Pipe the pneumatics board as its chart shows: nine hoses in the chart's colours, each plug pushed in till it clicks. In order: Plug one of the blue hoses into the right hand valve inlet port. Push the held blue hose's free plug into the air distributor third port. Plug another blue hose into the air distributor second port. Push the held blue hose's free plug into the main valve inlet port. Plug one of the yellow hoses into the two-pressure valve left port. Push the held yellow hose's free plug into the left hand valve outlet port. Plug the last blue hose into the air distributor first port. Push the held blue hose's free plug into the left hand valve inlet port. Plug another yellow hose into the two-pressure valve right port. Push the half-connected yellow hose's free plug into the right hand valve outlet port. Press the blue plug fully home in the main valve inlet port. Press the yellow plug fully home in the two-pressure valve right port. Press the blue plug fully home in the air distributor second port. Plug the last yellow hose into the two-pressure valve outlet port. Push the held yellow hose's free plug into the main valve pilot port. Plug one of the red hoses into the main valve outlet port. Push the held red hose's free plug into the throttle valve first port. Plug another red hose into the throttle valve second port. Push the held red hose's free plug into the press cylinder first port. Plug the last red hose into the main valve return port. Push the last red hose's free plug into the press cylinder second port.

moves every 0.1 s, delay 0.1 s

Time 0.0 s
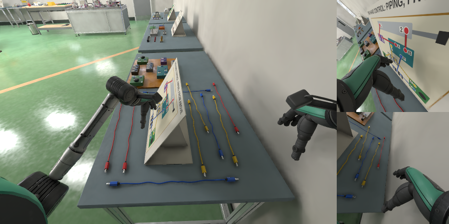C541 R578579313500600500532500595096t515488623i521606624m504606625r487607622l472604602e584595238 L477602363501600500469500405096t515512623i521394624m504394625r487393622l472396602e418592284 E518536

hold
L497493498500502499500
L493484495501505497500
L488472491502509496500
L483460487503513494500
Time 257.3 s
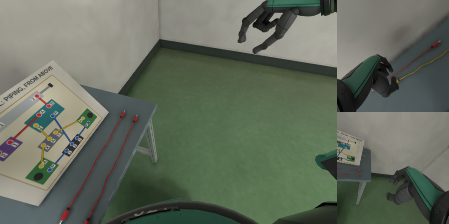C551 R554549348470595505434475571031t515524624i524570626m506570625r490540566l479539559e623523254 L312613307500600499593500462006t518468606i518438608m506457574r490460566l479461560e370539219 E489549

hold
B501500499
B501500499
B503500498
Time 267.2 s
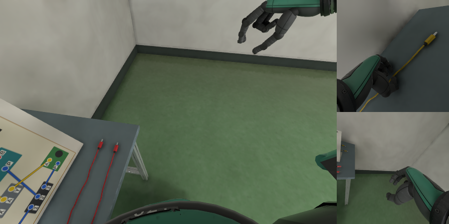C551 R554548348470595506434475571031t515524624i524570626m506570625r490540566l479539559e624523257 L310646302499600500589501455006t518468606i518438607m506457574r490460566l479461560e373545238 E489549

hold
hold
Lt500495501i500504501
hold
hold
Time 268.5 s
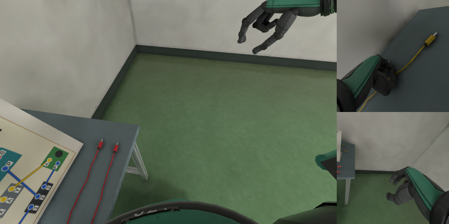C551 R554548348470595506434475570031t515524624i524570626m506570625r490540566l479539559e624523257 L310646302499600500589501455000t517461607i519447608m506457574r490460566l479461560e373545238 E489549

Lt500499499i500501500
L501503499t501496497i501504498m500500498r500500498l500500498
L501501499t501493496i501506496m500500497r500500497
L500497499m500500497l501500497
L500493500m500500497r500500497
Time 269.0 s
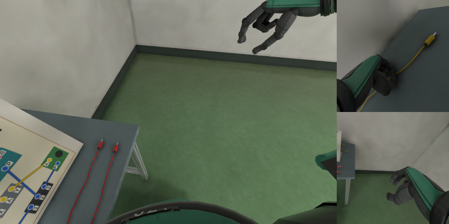C551 R554548348470595506434475571031t515524624i524570626m506570625r490540566l479539559e624523256 L310646302499600500589501455000t517461607i519447608m506457572r490460565l479460558e373544238 E489549

L500486500m500500497r500500497l501500498
L500480500m500500497l500500498
L501472500m500500497r500500497l500500498
L503463500500502500500m500500497l500500498
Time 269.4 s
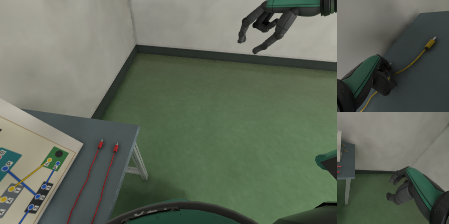C551 R554548348470595506434475571031t515524624i524570626m506570625r490540566l479539559e624523256 L310641301499600500589501455000t517461607i519447608m507457569r491460562l479460556e372542234 E489549

L503456499500503500500m500500497r499500497l500500498
L504451499500504499500m500500497l500499498
L505448499499505499500r500499498l500499498
L505448499499505499500m500499498r500499498
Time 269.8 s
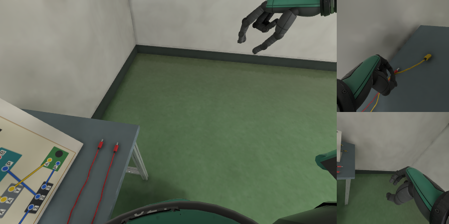C551 R554548348470595506434475570031t515524624i524570626m506570625r490540566l479539559e624523257 L312622301499600500588501452000t517461607i519447608m507456565r490460559l479460553e371536222 E489549

L504448500500505499500l500499499
L504448500500504500500m500499499r500499499l500499499
L504448500500504500500
L504447499500505499500r500499499
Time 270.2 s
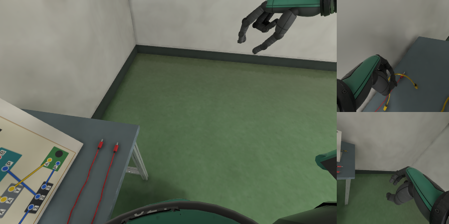C551 R554548348470595506434475570031t515524624i524570626m506570625r490540566l479539559e624523257 L313599301499600500584501446000t517461607i519447608m507455563r490459557l478459552e371534212 E489549

L504447499500505499500r499499499e502501494
L504448500500505499500e501501498
L506451500499505499500r500499500e500499501
L508455499499506500500e500497501
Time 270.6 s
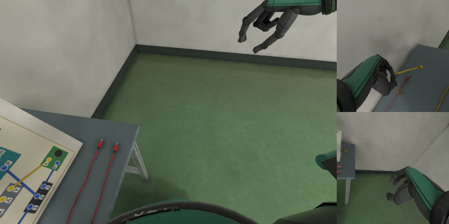C551 R554548348470595506434475571031t515524624i524570626m506570625r490540566l479539559e624523257 L315575301499600500580501440000t517461607i519447608m507455563r490458556l478458551e372533209 E489549

L515467498500510500500e501500496
L524482496500514500500e504503488
L531493495500516500500e505506484
L533499495500518499500e506507483
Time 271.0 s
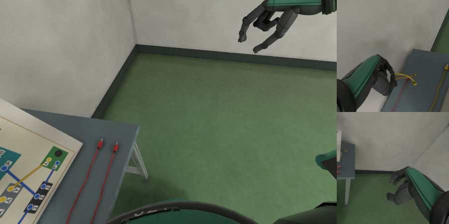C551 R554548348470595506434475571031t515524624i524570626m506570625r490540566l479539559e624523256 L322561300499600500570501429000t517461607i519447608m507455563r490457556l478458551e373533206 E489549

L534501495500518499500e506508483
L534500495500518499500
L534500495500518499500i501507497
L534498496500518499500
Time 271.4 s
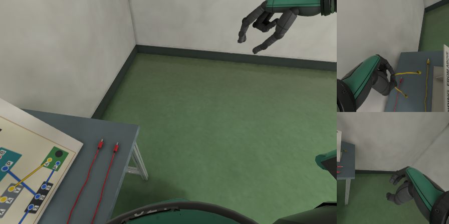C551 R554548348470595506434475570031t515524624i524570626m506570625r490540566l479539559e624523257 L337561297499600500549501413000t517461607i519447608m507455563r490457556l478458551e375537199 E489549

L534490499500517499500
L535478503500514499500
L535468507500512499500
L535464509499511499500t501492496
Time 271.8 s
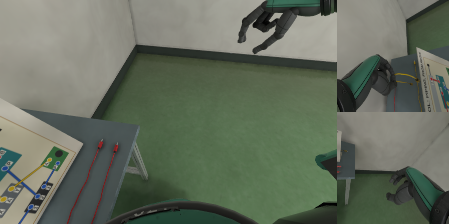C551 R554548348470595506434475570031t515524624i524570626m506570625r490540566l479539559e624523257 L352556296499600501527501404000t517461607i519448608m507455563r490457556l478458551e376537196 E489549

L535462509499511499500
L535461509500510500500
L535460509500510500500
L535461509500510499500t501492495
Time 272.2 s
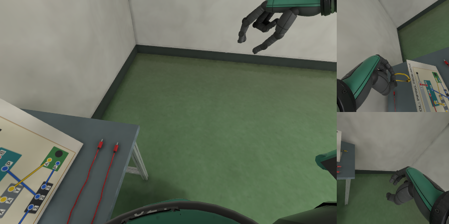C551 R554548348470595506434475571031t515524624i524570626m506570625r490540566l479539559e624523256 L367540300499600500511500401000t517461607i519448608m507455563r490457556l478458551e374534203 E489549

L535461509500510499500
L535461509500511499500
L535461509500511499500
L535461509500510500500
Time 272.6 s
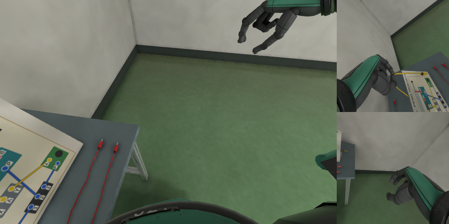C551 R554548348470595506434475571031t515524624i524570626m506570625r490540566l479539559e624523256 L382523304500600500495500400000t517461607i519448608m507455563r490457556l478458551e371527214 E489549

L534461509500510500500e503474530
L534461509500510500500e505473529
L535460508500510500500
L535462509500511499500
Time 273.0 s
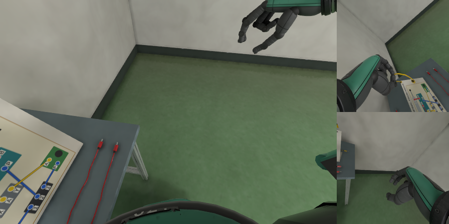C551 R554548348470595506434475571031t515524624i524570626m506570625r490540566l479539559e624523256 L397505307499600500480500402000t517461607i519448608m507455563r490457556l478458551e372517228 E489549

L531466508500509499500
L523474506500507500500
L514484503500504500500
L505493501
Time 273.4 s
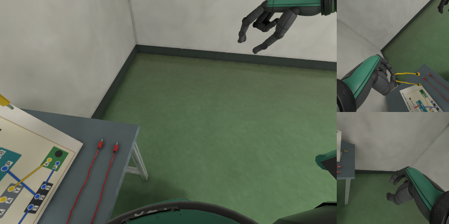C551 R554548348470595506434475571031t515524624i524570626m506570625r490540566l479539559e624523256 L411491310500600500466500406000t517461607i519448608m507455563r490457556l478458551e377507240 E489549

hold
L499500499
hold
hold
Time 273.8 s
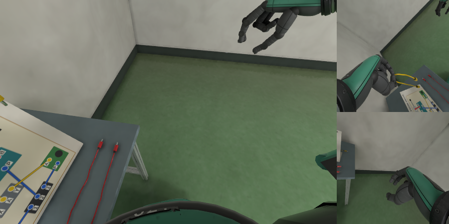C551 R554548348470595506434475571031t515524624i524570626m506570625r490540566l479539559e624523256 L412489311500600500465500406000t517461607i519448608m507455563r490457556l478458551e378505241 E489549

L501500500500501500500
hold
hold
L499499500 B495500505
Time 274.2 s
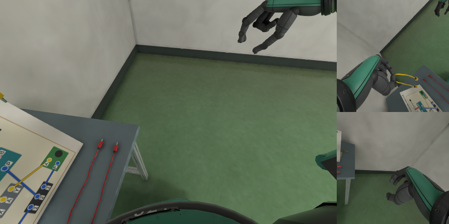C551 R554548348470595506434475571031t515524624i524570626m506570625r490540566l479539559e624523256 L412489311500600500465500406000t517461607i519448608m507455563r490457556l478458551e378505241 E489549

B485499516
B473497530
B462496542
B452495552
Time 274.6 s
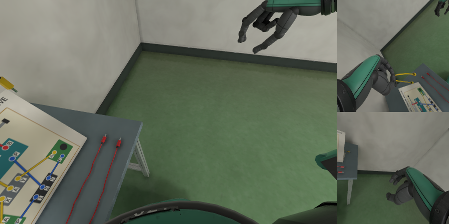C552 R554549348470595505434476571031t515524624i524570626m506570625r490540566l479539559e625523254 L412490311500600499465499406000t517461607i519448608m507455563r490457556l478458551e378505239 E489549

B444494560
B440492566
B438492569
B437492569
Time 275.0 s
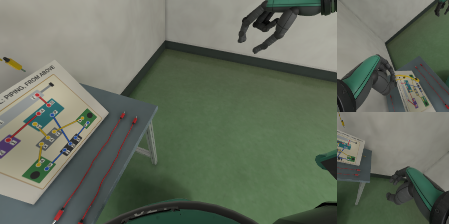C551 R554548348470595506434475570031t515524624i524570626m506570625r490540566l479539559e625523257 L412489311500600500465500406000t517461607i519448608m507455563r490457556l478458551e378505241 E489549

B439492566
B445493561
B453495552
B462496542
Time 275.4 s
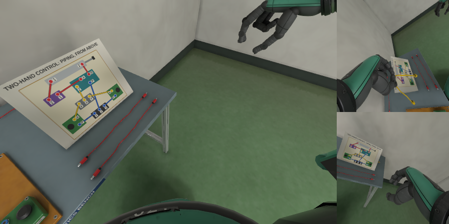C551 R554548348470595506434475570031t515524624i524570626m506570625r490540566l479539559e624523258 L412489311500600500465500406000t517461607i519448608m507455563r490457556l478458551e378505242 E489549

B473497530
B485499516
B496502508
B503508511
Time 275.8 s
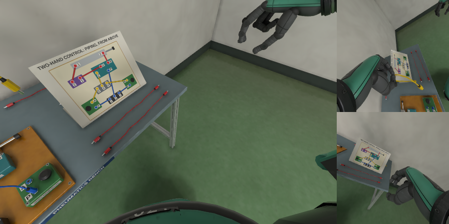C551 R554548348470595506434475570031t515524624i524570626m506570625r490540566l479539559e624523258 L412489311500600501465501406000t517461607i519448608m507455563r490457556l478458551e377506242 E489549

B506515522
B507523535
B509531546
B512538555
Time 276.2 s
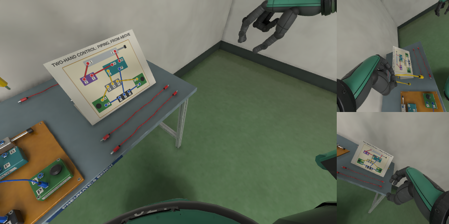C551 R554548348470595506434475571031t515524624i524570626m506570625r490540566l479539559e623523256 L412489311499600500465499406000t517461607i519448608m507455563r490457556l478458551e376505240 E489549

B513542563
B513546570
B514549574
B515551576
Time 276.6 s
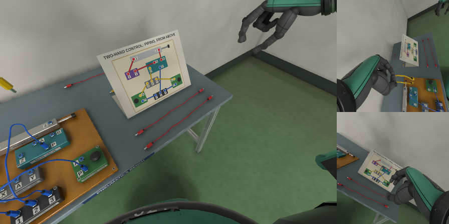C551 R554548348470595506434475571031t515524624i524570626m506570625r490540566l479539559e624523256 L412489311500600500465500406000t517461607i519448608m507455563r490457556l478458551e377505241 E489549

B514551576
B513550574
B513546570
B512542563
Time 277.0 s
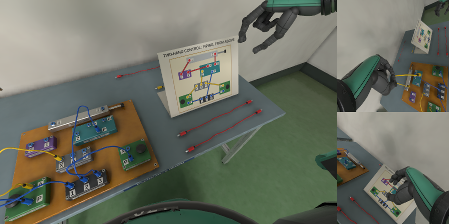C551 R554548348470595505434475571031t515524624i524570626m506570625r490540566l479539559e625523256 L412489311500600500465500406000t517461607i519448608m507455563r490457556l478458551e378505241 E489549

B511536555
B509530545
B507522534
B505514522
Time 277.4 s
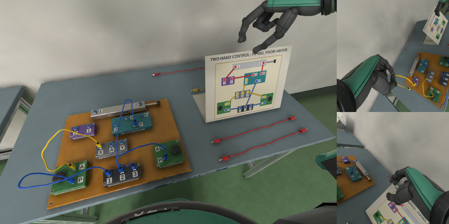C551 R554548348470595506434475571031t515524624i524570626m506570625r490540566l479539559e625523256 L412489311500600500465500406000t517461607i519448608m507455563r490457556l478458551e379505241 E489549

B503506510
hold
hold
hold
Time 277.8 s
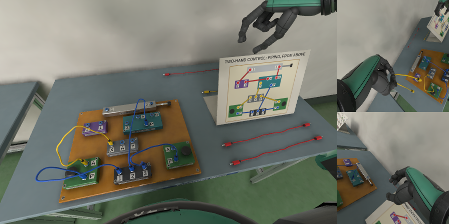C551 R554548348470595506434475571031t515524624i524570626m506570625r490540566l479539559e625523256 L412489311500600500465500406000t517461607i519448608m507455563r490457556l478458551e378505241 E489549

hold
hold
hold
R501502500 L501502500e500505505
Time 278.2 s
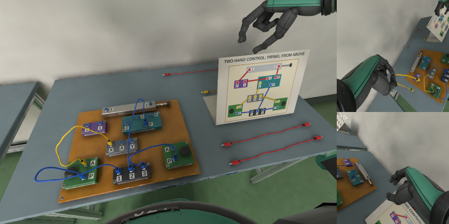C551 R554548348470595506434475571031t515524624i524570626m506570625r490540566l479539559e624523256 L412489311500600500465500406000t517461607i519448608m507455563r490457556l478458551e378505241 E489549

R501509501e500506500 L502508501e500518516
R500518501e499512500 L501517502e501531525
R499524501499500500500e499517500 L499524503499500500500e501538528
R499525501e499517499 L498526502e502538525
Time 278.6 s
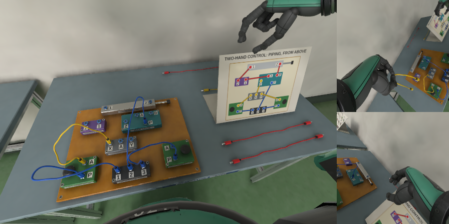C552 R554549348470595506434475570031t515524624i524570626m506570625r490540566l479539559e624522256 L413490310500600500465500406000t517461607i519448608m507455563r490457556l478458551e377509246 E489549

R500520501e499516498 L499522500e502532519
R501516498e499519499 L500515497e502523513
R501506497501500500500e500513498 L501505496e503511508
Le501502502
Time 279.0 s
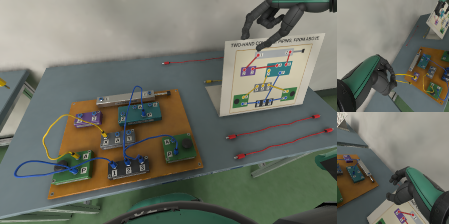C554 R555548344470595505434476571031t515524624i524570626m506570625r490540566l479539559e625519251 L413489307500600500465500407000t517461607i519448608m507455563r490457556l478458551e379513251 E489549

hold
L500500499
R500500500 L500501500500500500500
hold
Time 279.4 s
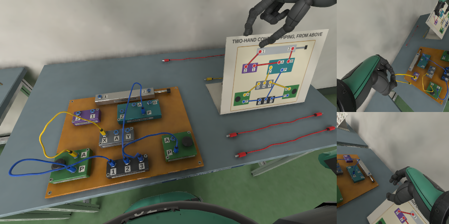C554 R555546343470595506434475571031t515524624i524570626m506570625r490540566l479539559e625519251 L413487306500600500464500407000t517461607i519448608m507455563r490457556l478458551e379512251 E489549

hold
hold
hold
hold
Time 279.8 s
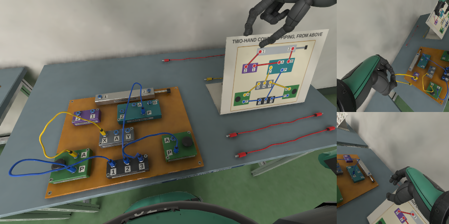C554 R555546343470595506434475571031t515524624i524570626m506570625r490540566l479539559e625519251 L413488306500600500464500407000t517461607i519448608m507455563r490457556l478458551e379512251 E489549

hold
hold
hold
hold
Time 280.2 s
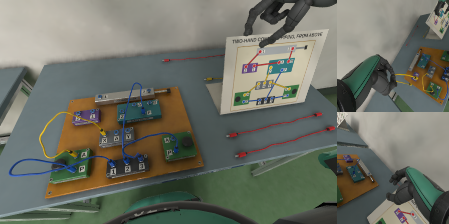C554 R555546343470595506434475571031t515524624i524570626m506570625r490540566l479539559e625519251 L413488306500600500464500407000t517461607i519448608m507455563r490457556l478458551e379512251 E489549

R500500500
R495502500500499500500 L503500500500501500500
R485505499499496499500 L509500501500504500500e500496497
R472509497498493498500 L518500502500507500500e500493495
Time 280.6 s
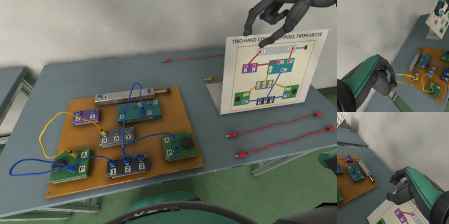C554 R554547343470595505433475570031t515524624i524570626m506570625r490540566l479539559e625519251 L414488306500600500464500407000t517461607i519448608m507455563r490457556l478458551e379512251 E489549

R460513496497490498500 L527499503501511500500e502491498
R452515496496488498500 L534500504501514500500e504491502
R450516496496487497500 L536500504500514499500e506492507
R450515497497488497500 L536500504500515499500e508495513
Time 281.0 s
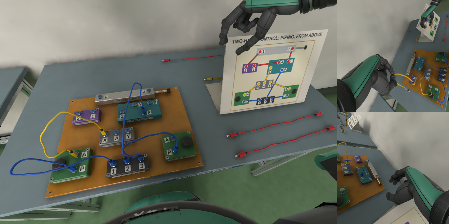C554 R538552342473596497423480561031t515524624i524570626m506570625r490540566l479539559e622531266 L425488307500600501450500413000t517461607i519448608m507455563r490457556l478458551e380508251 E489549

R450515496497488498500 L535500504500515500500e510497517
R450515495497487498500 L535500503500514500500e511496517
R450515495497487497500 L536499503500514499500
R451515496497488497500e463514535 L535500503501515499500
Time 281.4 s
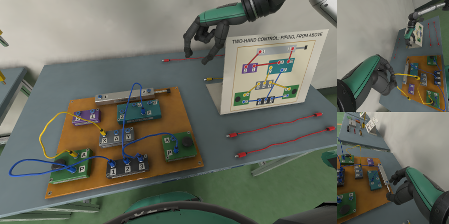C554 R517559340478597488412486546031t515524624i524570626m506570625r490540566l479539559e610546286 L440488308500600500432500427000t517461607i519448608m507455563r490457556l478458551e385506257 E489549

R451516496497488498500 L534502504501514499500
R450515495497488498500 L528509503500511499500
R450515495497488498500 L520519502500508499500
R450515495497488498500 L510529500500505500500
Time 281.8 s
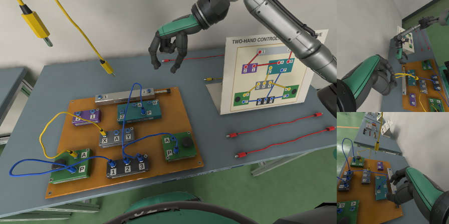C554 R495565337485597479405492529031t515524624i524570626m506570625r490540566l479539559e592552301 L455490310500600501419501442000t517461607i519448608m507455563r490457556l478458551e390505265 E489549

R450515495497488498500 L503537499
R450515495497488498500 L500541500
R450515496497489498500e449498513 L499542500
R452516495498489498500e451496509 L500542500
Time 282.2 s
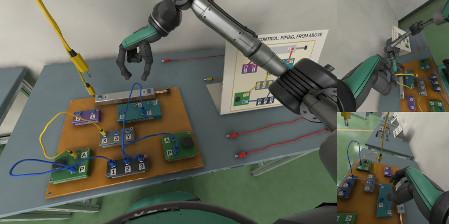C554 R473572335494596472401497511031t515524624i524570626m506570625r490540566l479539559e570555310 L458505310500600501416501446000t517461607i519448608m507455563r490457556l478458551e386514264 E489549

R457519494498490498500 L501542499
R467526492499492499500 L501542499
R481535489500495499500 L500541500
R493537488 L501535500
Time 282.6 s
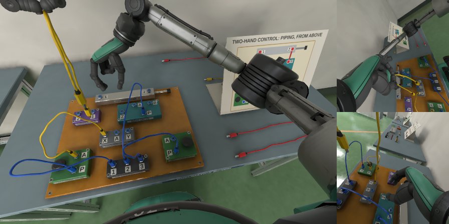C554 R455581332502595468400500495031t515524624i524570626m506570625r490540566l479539559e550554313 L458524310501600501416501446000t517461607i519448608m507455563r490457556l478458551e381524258 E489549

R498530490501499500500 L501525500
R500519494 L501514500
hold
hold
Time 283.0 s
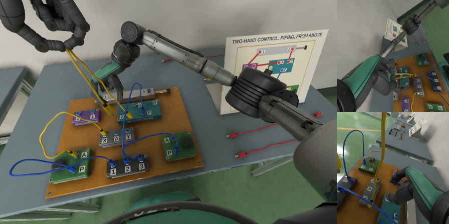C554 R453594328504595468400501492031t515524624i524570626m506570625r490540566l479539559e549560310 L458536310501600501416501446000t517461607i519448608m507455563r490457556l478458551e378529254 E489549

hold
hold
hold
hold
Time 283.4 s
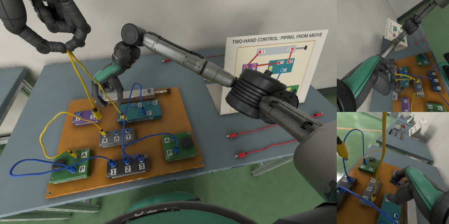C554 R453594328503595468400501493031t515524624i524570626m506570625r490540566l479539559e549561310 L458536310501600501416501446000t517461607i519448608m507455563r490457556l478458551e378529254 E489549

L499499500
hold
hold
hold
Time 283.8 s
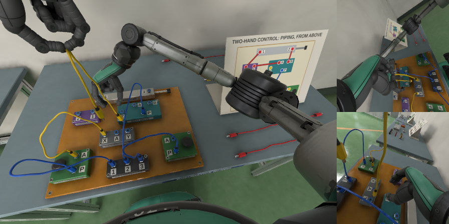C554 R453594328503595468400501493031t515524624i524570626m506570625r490540566l479539559e549561310 L458536310501600501416501446000t517461607i519448608m507455563r490457556l478458551e378529254 E489549

hold
hold
hold
hold
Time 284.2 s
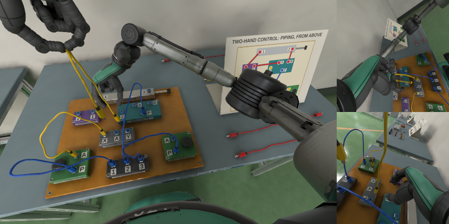C554 R453594328503595468400501493031t515524624i524570626m506570625r490540566l479539559e549561310 L458536310501600501416501446000t517461607i519448608m507455563r490457556l478458551e378529254 E489549

hold
hold
hold
hold
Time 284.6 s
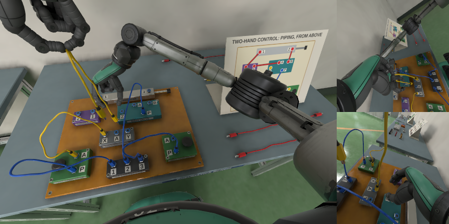C554 R453594328503595468400501493031t515524624i524570626m506570625r490540566l479539559e549561310 L458536310501600501416501446000t517461607i519448608m507455563r490457556l478458551e378529254 E489549

hold
hold
hold
hold
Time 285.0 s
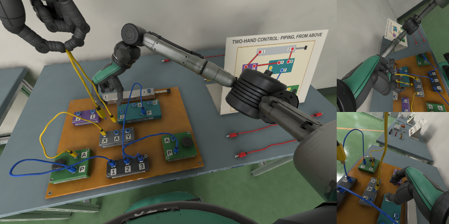C554 R453594328503595468400501493031t515524624i524570626m506570625r490540566l479539559e549561310 L458536310501600501416501446000t517461607i519448608m507455563r490457556l478458551e378529254 E489549

hold
hold
hold
hold
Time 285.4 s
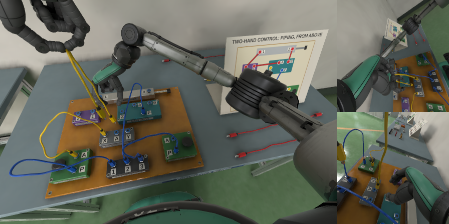C554 R453594328503595468400501493031t515524624i524570626m506570625r490540566l479539559e549561310 L458536310501600501416501446000t517461607i519448608m507455563r490457556l478458551e378529254 E489549

hold
hold
hold
R501502492499499498500
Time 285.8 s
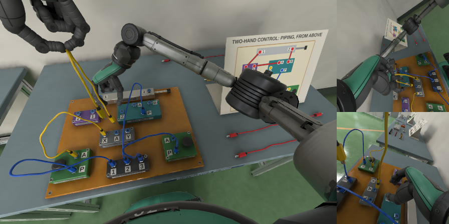C554 R453594328503595468400501493031t515524624i524570626m506570625r490540566l479539559e549561310 L458536310501600501416501446000t517461607i519448608m507455563r490457556l478458551e378529254 E489549

R501504484499498495500
R501506479499498495500
R501507478499499496500e504502500
R502507482
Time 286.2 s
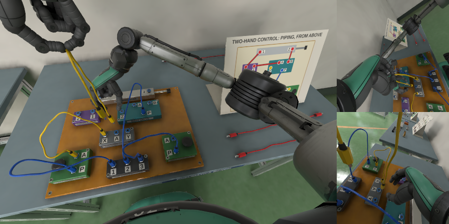C554 R453596322509594467401506490031t515524624i524570626m506570625r490540566l479539559e549561310 L458536310501600501416501446000t517461607i519448608m507455563r490457556l478458551e378529254 E489549

R501504488
R500502494
R500501498
hold
